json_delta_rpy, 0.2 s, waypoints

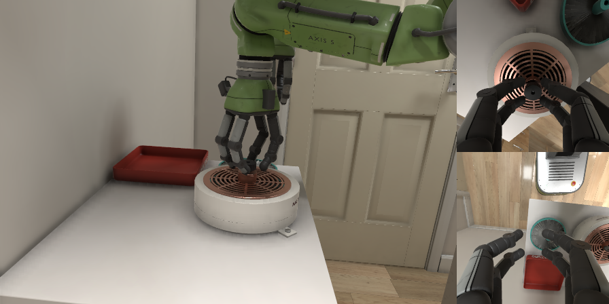R 369 -272 179, 0 0 -100, 0 100 0, 30, tips 18 -23 147, 18 23 147, -18 23 147, -18 -23 147. L 449 -21 95, 0 0 -100, -83 -56 0, 24, tips 18 20 147, 18 -20 147, -18 -20 147, -18 20 146. Base. Camera 515 586 298, -5 -96 -29, -100 3 5

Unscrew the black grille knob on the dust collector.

{"right": {"position": {"x": 0.2, "y": -0.1, "z": -0.1}, "index": {"index_x": 0.0, "index_y": 0.4, "index_z": 0.1}, "middle": {"middle_x": 0.0, "middle_y": 0.4, "middle_z": 0.1}, "ring": {"ring_x": 0.0, "ring_y": -0.4, "ring_z": 0.1}}, "left": {"position": {"x": 0.9, "y": -0.6, "z": 0.4}, "rotation": {"roll": 0.0, "pitch": 0.1, "yaw": 1.0}, "grip": 0.11, "thumb": {"thumb_x": 0.0, "thumb_y": -6.0, "thumb_z": 0.0}, "index": {"index_x": 0.0, "index_y": 5.0, "index_z": 0.0}, "middle": {"middle_x": 0.0, "middle_y": 5.0, "middle_z": 0.0}, "ring": {"ring_x": 0.0, "ring_y": -5.0, "ring_z": 0.0}}, "base": {"forward": 0.2, "left": -0.1, "turn_left": 0.0}}
